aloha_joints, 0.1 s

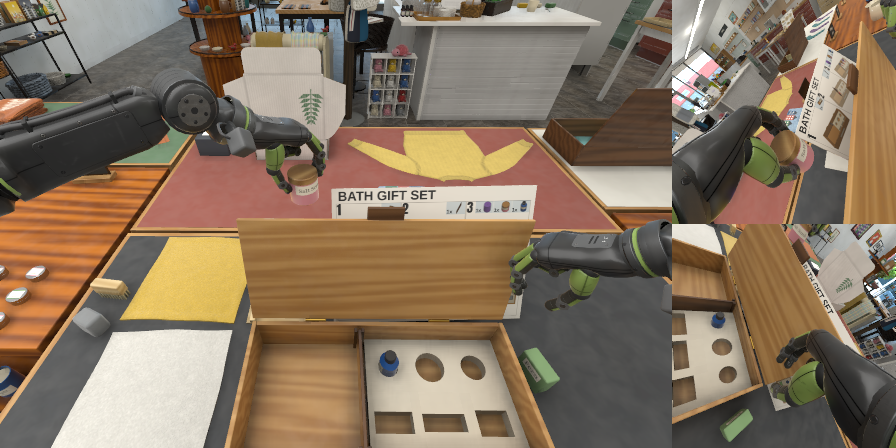R joints 84 91 -83 123 100 -54 -15, 382 -311 233, 1 1 -100, 71 70 1, 30, tips 15 24 124, 24 70 126, 6 69 125, -10 40 66, -21 39 59. L joints 97 40 -88 92 96 -46 -1, 568 60 323, 14 -18 -97, -59 78 -23, 47, tips 15 -16 124, 24 -78 125, 6 -77 125, -10 -43 56, -22 -42 51. Torso joints 465. Base. Head 0 43. Camera 106 -2 639, 73 0 -68, 0 -100 0
[1.690, 0.692, -1.532, 1.600, 1.674, -0.801, -0.012, 0.49, 0.015, -0.016, 0.124, 0.024, -0.078, 0.125, 0.006, -0.077, 0.125, -0.010, -0.043, 0.056, -0.022, -0.042, 0.051, 1.470, 1.583, -1.452, 2.153, 1.737, -0.943, -0.262, 0.32, 0.015, 0.024, 0.124, 0.024, 0.070, 0.126, 0.006, 0.069, 0.125, -0.010, 0.040, 0.066, -0.021, 0.039, 0.059, 0.465, 0.000, 0.000, 0.000, 0.000, 0.750]

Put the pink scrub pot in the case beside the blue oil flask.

[1.776, 0.715, -1.504, 1.697, 1.710, -0.876, 0.060, 0.33, 0.016, -0.036, 0.120, 0.023, -0.067, 0.124, 0.006, -0.068, 0.123, -0.010, -0.044, 0.055, -0.021, -0.041, 0.051, 1.470, 1.583, -1.451, 2.153, 1.737, -0.945, -0.261, 0.32, 0.015, 0.023, 0.125, 0.024, 0.070, 0.126, 0.006, 0.069, 0.125, -0.010, 0.040, 0.066, -0.021, 0.040, 0.059, 0.464, 0.000, 0.000, 0.000, 0.000, 0.749]
